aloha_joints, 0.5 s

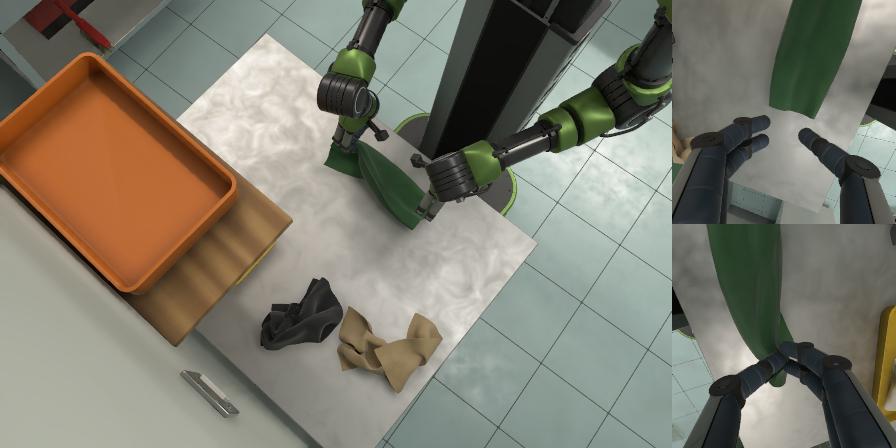R joints -19 -19 107 12 -113 25, 300 -131 934, 21 1 -98, 98 -7 21, 0, tips 0 -7 145, 12 4 146, -12 5 147. L joints -25 -18 106 19 -110 34, 289 93 931, 19 -3 -98, -97 -13 -19, 31, tips 0 25 145, 12 -23 147, -12 -23 147. Torso joints 842. Base. Camera 729 210 2141, -21 -19 -96, -66 75 0
[-0.440, -0.319, 1.844, 0.331, -1.922, 0.602, 0.24, 0.000, 0.025, 0.145, 0.012, -0.023, 0.147, -0.012, -0.023, 0.147, -0.334, -0.331, 1.866, 0.218, -1.970, 0.433, 0.00, 0.000, -0.007, 0.145, 0.012, 0.004, 0.146, -0.012, 0.005, 0.147, 0.842, 0.000, 0.000, 0.000]

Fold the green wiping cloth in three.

[-0.197, -0.420, 1.951, 0.490, -1.791, 0.665, 0.25, 0.000, 0.025, 0.146, 0.012, -0.024, 0.147, -0.012, -0.023, 0.147, -0.306, -0.376, 1.999, 0.289, -1.892, 0.596, 0.00, 0.000, 0.017, 0.131, 0.012, -0.015, 0.136, -0.012, -0.014, 0.136, 0.842, 0.000, 0.000, 0.000]
